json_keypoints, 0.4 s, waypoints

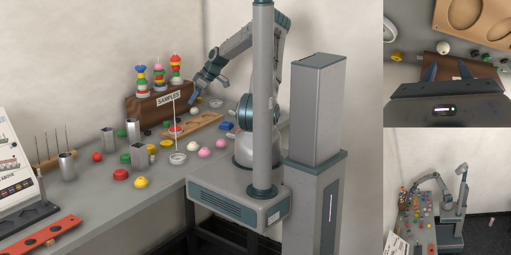R 625 -267 73, 46 27 -84, -49 87 1, 53. Base. Camera -843 1127 789, 67 -63 -39, -70 -71 -5
{"arm": {"points": [569.8, -300.1, 174.1, 643.1, -299.1, 72.4, 607.7, -235.7, 73.4]}, "base": [0.0, 0.0, 0.000]}

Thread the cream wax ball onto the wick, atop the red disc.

{"arm": {"points": [570.2, -307.8, 125.1, 644.4, -307.9, 24.0, 610.1, -243.9, 24.9]}}
